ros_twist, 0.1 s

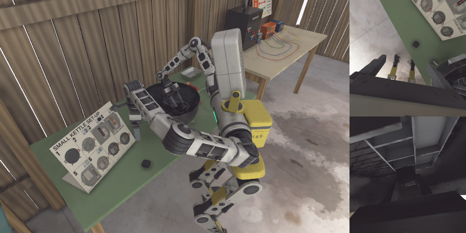R 255 -366 923, -48 54 -69, -75 -66 0, 45. L 465 33 1092, 0 0 -100, 0 -100 0, 110. Base. Camera 348 773 1773, -5 -76 -64, -100 6 0

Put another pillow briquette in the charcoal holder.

right_twist: {linear: {x: -0.001, y: 0.000, z: -0.036}, angular: {x: 0.00, y: 0.00, z: 0.00}}
right_gripper: {position: 0.035}
left_twist: {linear: {x: 0.000, y: 0.000, z: 0.000}, angular: {x: 0.00, y: 0.00, z: 0.00}}
left_gripper: {position: 0.110}
cmd_vel: {linear: {x: 0.000, y: 0.000}, angular: {z: 0.00}}
